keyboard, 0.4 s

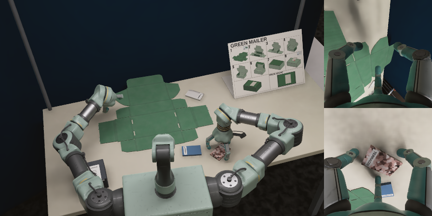R 218 1393 1116, 0 100 0, -68 0 -73, 96, tips 0 -57 147, 48 28 147, -48 28 147. L -321 1293 1372, -3 76 65, -64 -52 57, 80, tips 0 49 147, 42 -24 147, -41 -24 147. Base. Camera 1409, -3 70 71, 100 4 0

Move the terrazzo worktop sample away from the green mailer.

R> a1 f8 L> s1
